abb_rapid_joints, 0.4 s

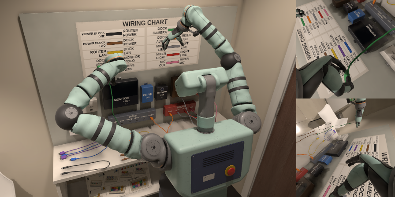R joints 141 44 -68 49 144 -117 -1, 534 -80 606, 44 -29 -85, 27 94 -19, 81, tips 13 -10 103, 18 89 104, 3 90 105. L joints 149 95 -96 116 93 -83 10, 511 323 540, 65 66 -38, -71 70 1, 6, tips 15 -26 91, 16 -50 92, 5 -39 51. Torso joints 204. Base. Camera -505 451 921, 82 -31 -48, -35 -94 1
T_ROB_R: MoveAbsJ [141.1,43.5,-68.2,49.1,144.4,-116.7,-1.2], vmax, fine, tool0;
T_ROB_R: g_MoveTo 80.6;
T_ROB_R: Set_thumb [12.6,-10.4,103.3];
T_ROB_R: Set_index [17.8,89.0,104.3];
T_ROB_R: Set_middle [3.4,89.6,105.3];
T_ROB_L: MoveAbsJ [148.6,94.8,-96.4,116.4,93.1,-82.5,9.7], vmax, fine, tool0;
T_ROB_L: g_MoveTo 5.6;
T_ROB_L: Set_thumb [15.1,-26.0,91.0];
T_ROB_L: Set_index [15.6,-49.9,91.9];
T_ROB_L: Set_middle [5.4,-38.5,51.3];
Set_torso [203.6];
Set_base [0.0,0.0,0.0];

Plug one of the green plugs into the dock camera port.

T_ROB_R: Set_thumb [12.6,-10.3,103.3];
T_ROB_L: MoveAbsJ [145.9,97.5,-95.5,111.0,92.7,-77.6,0.3], vmax, fine, tool0;
T_ROB_L: g_MoveTo 0.0;
T_ROB_L: Set_thumb [15.5,-36.0,86.1];
T_ROB_L: Set_index [17.3,-39.3,85.3];
T_ROB_L: Set_middle [5.4,-37.9,52.9];
